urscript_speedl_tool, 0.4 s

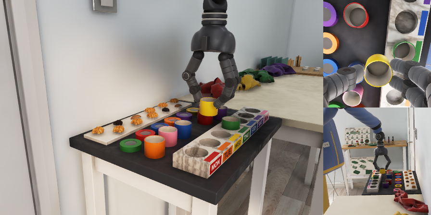R 124 165 665, -1 100 0, 82 1 -57, 38, tips 0 -31 176, 15 29 178, -15 30 178. Camera 274, 0 28 96, 100 -1 0

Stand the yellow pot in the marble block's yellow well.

speedl(in_tool([-0.081, 0.114, 0.056, 0.00, 0.00, 0.00]), a=5)
rq_move(216)
set_thumb([0.000, 0.000, 0.000])
set_index([0.000, 0.000, 0.000])
set_middle([0.000, 0.000, 0.000])
